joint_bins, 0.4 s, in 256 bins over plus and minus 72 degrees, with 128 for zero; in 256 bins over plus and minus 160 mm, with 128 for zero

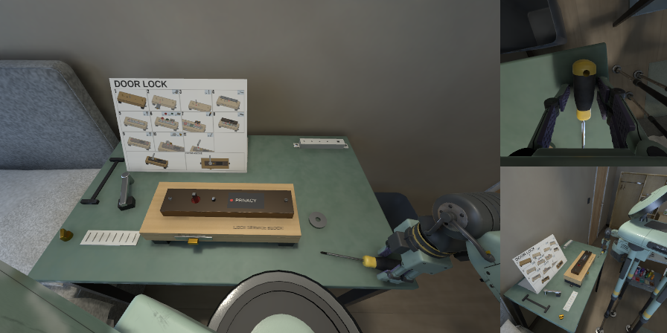R joints 108 93 -84 134 -83 92 106, 488 -225 20, 0 1 -100, -98 -18 0, 46. Torso joints 607. Base. Head 22 48. Camera 229 29 534, 62 25 -74, 37 -93 0

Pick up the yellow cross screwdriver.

128 128 128 128 128 128 128 13 128 128 128 128 128 128
